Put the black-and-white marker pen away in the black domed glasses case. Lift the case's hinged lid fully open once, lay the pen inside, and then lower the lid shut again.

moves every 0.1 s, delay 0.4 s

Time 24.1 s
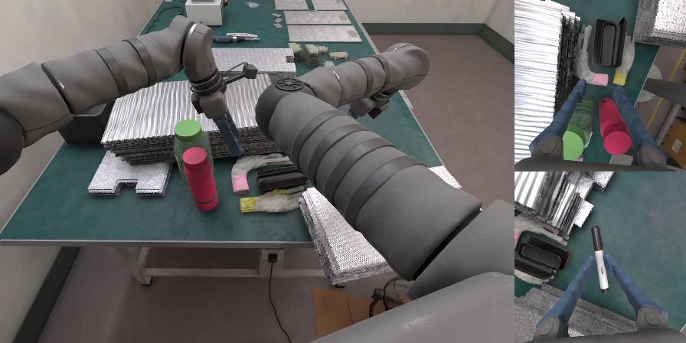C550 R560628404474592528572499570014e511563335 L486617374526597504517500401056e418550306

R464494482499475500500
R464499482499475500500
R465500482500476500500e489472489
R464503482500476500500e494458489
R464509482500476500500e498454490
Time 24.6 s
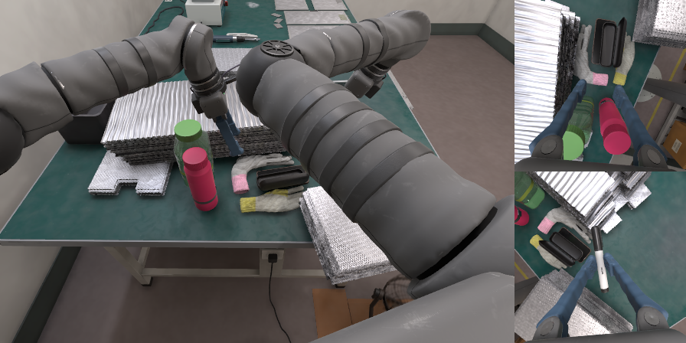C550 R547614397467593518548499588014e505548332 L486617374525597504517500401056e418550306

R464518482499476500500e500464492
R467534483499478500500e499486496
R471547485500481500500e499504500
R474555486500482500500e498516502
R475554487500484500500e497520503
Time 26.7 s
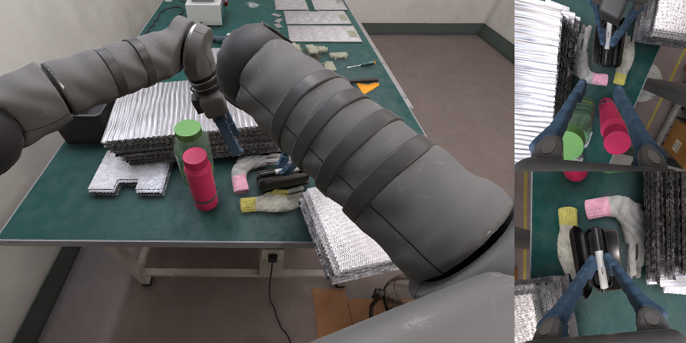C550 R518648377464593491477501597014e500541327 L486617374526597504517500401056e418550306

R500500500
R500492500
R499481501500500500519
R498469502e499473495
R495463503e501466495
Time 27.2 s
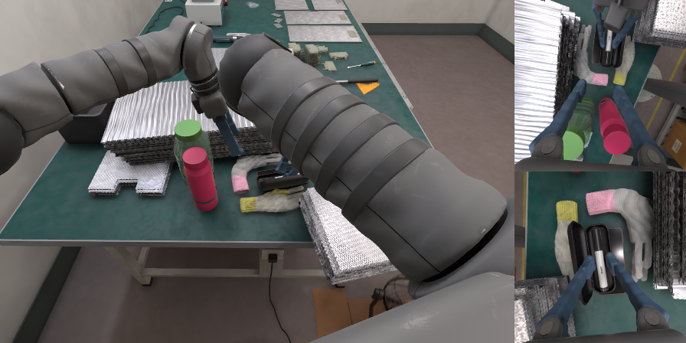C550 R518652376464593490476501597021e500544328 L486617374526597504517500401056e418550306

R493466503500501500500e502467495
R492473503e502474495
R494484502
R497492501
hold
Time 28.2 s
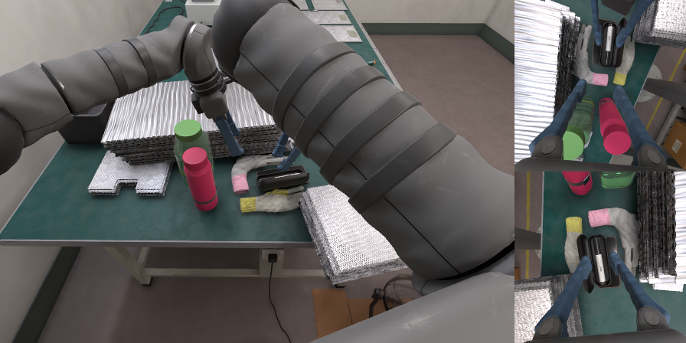C550 R515637377464593491477501597038e500531325 L486617374526597504517500401056e418550306

R507505469e507477497
R505513476500500500500
R503518487
R500516501
R498510509
R497503512
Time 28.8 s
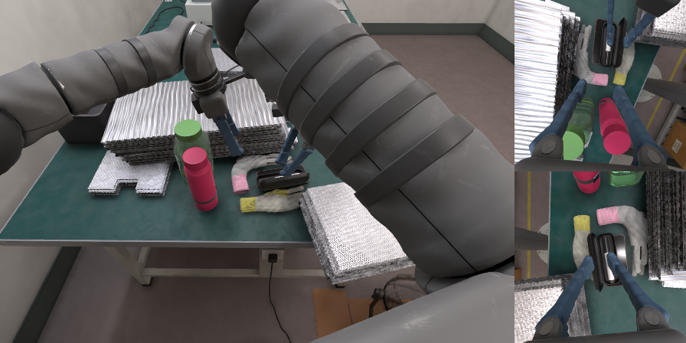C550 R518637370464593492478500597028e501524324 L486617374526597504517500401056e418550306

R497500511
R498498510
R498498509
R498499510
R498499511
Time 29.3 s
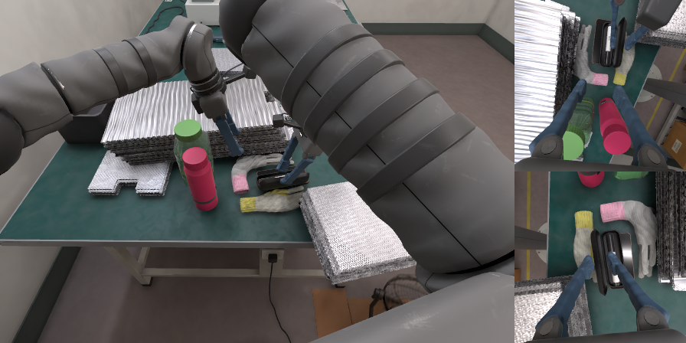C550 R518643369464593492477500597028e503526325 L486617374526597504517500401056e418550306

R497501513
R497502514
R497504515
R497505515
R496507514
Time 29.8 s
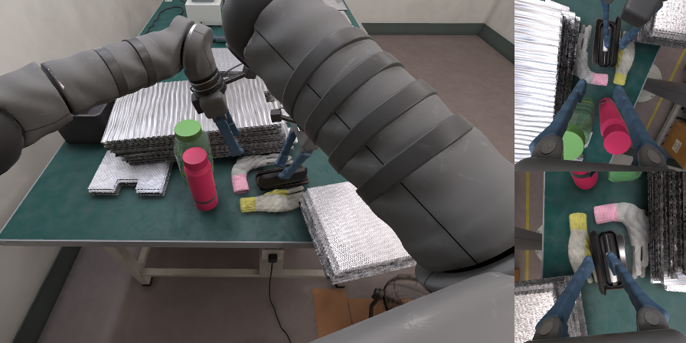C550 R517642373464593492477500597028e503527326 L486617374525597504517500401056e418550306

R496509514
R497510513
R498510512
R498511511
R498511509
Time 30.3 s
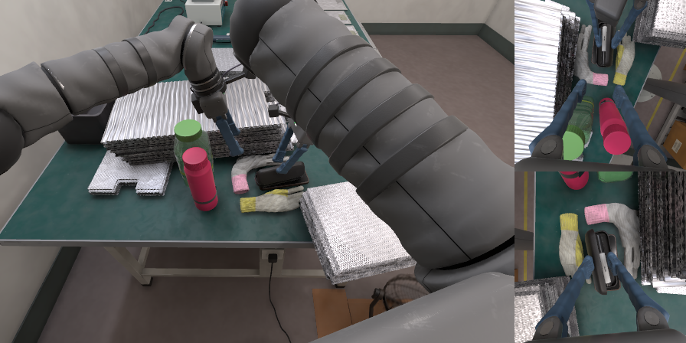C550 R515643379464593491477500597028e505531329 L486617374525597504517500401056e418550306

R498508506
R499504503
hold
hold
hold
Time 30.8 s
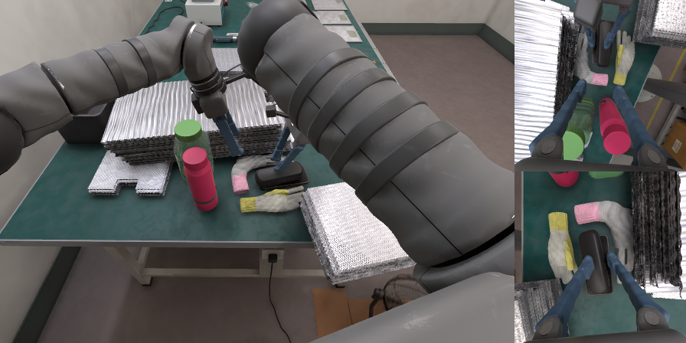C550 R514648384464593491477500597028e507536331 L486617374525597504517500401056e418550306

hold
R501498499
R503488497
R508475494500500500540
R519461493500500500540
R531452491500500500540
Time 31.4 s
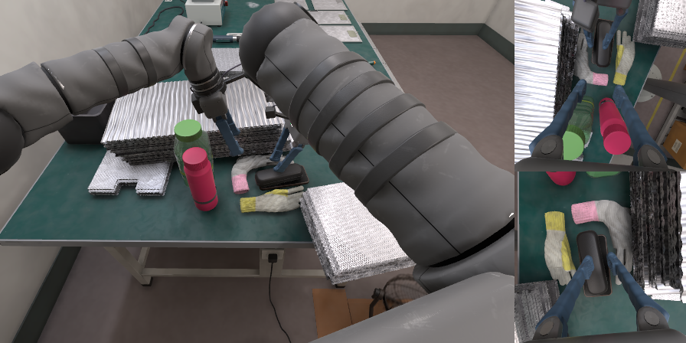C550 R514649384464593492478500597028e507537331 L486617374526597504517500401056e418550306

R540449492500500500540
R544450493499500500540
R538459494499500500514
R530470496
R518482497
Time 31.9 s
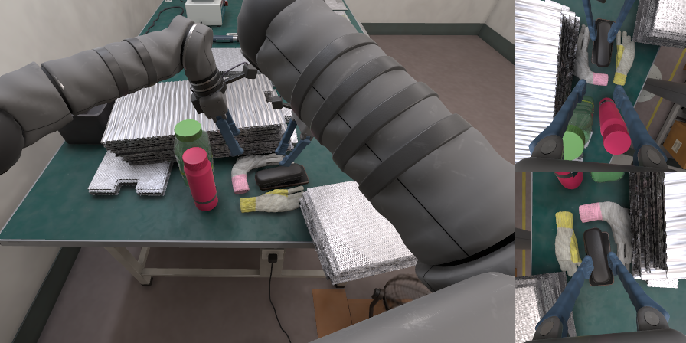C550 R519638382464593492478499597039e507528330 L486617374526597504517500401056e418550306

hold
hold
hold
hold
hold
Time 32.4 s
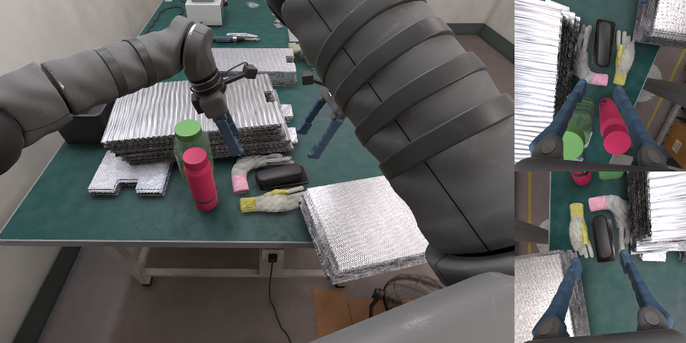C550 R534622380464593492478500598080e514517329 L486617374526597504517500401056e418550306

hold
hold
hold
hold
hold
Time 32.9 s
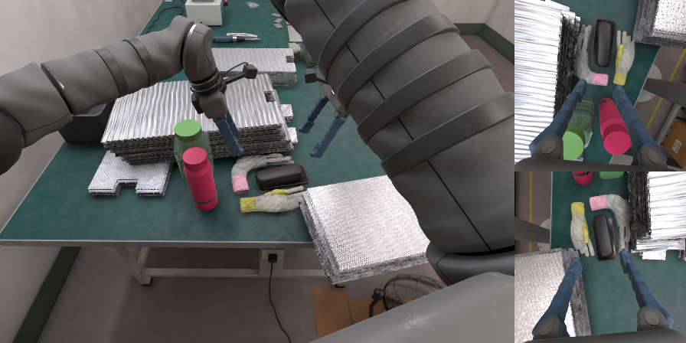C550 R534621380464593492478500598080e514516329 L486617374526597504517500401056e418550306

hold
hold
hold
hold
hold
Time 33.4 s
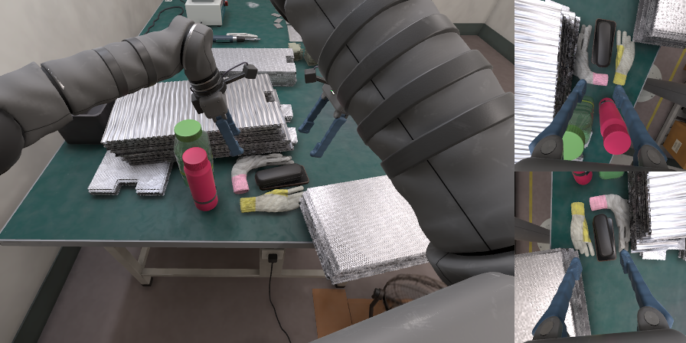C550 R534621380464593492478500598080e514516329 L486617374526597504517500401056e418550306

done
